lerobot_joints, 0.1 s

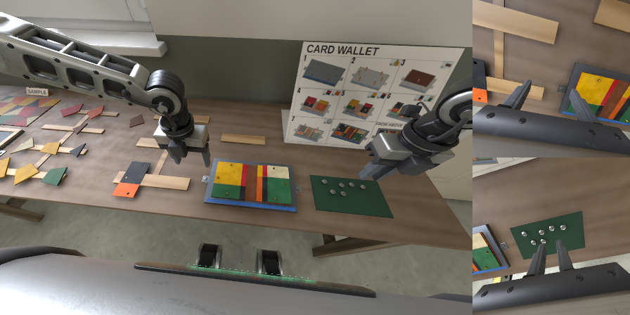R joints 72 78 -75 126 -95 90 -131, 338 -308 92, 0 0 -100, -2 -100 0, 21. L joints 112 40 -126 123 -87 63 76, 356 155 66, 0 0 -100, -2 -100 0, 76. Torso joints 330. Base. Head 5 54. Camera 113 7 434, 59 6 -81, 9 -100 0
{"right_j1.pos": 72.0, "right_j2.pos": 77.7, "right_j3.pos": -75.3, "right_j4.pos": 126.2, "right_j5.pos": -94.7, "right_j6.pos": 89.7, "right_j7.pos": -131.0, "right_grip.pos": 19, "left_j1.pos": 111.9, "left_j2.pos": 40.2, "left_j3.pos": -125.9, "left_j4.pos": 122.7, "left_j5.pos": -86.9, "left_j6.pos": 63.2, "left_j7.pos": 75.5, "left_grip.pos": 69, "t1.pos": 330.3, "forward.pos": 0.0, "left.pos": 0.0, "turn_left.pos": 0.0, "pan.pos": 5.5, "tilt.pos": 54.0}

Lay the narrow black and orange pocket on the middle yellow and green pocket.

{"right_j1.pos": 71.9, "right_j2.pos": 77.7, "right_j3.pos": -75.4, "right_j4.pos": 126.2, "right_j5.pos": -94.8, "right_j6.pos": 89.7, "right_j7.pos": -130.9, "right_grip.pos": 19, "left_j1.pos": 110.3, "left_j2.pos": 52.0, "left_j3.pos": -124.8, "left_j4.pos": 124.5, "left_j5.pos": -90.2, "left_j6.pos": 67.9, "left_j7.pos": 67.8, "left_grip.pos": 69, "t1.pos": 330.6, "forward.pos": 0.0, "left.pos": 0.0, "turn_left.pos": 0.0, "pan.pos": 5.3, "tilt.pos": 53.9}
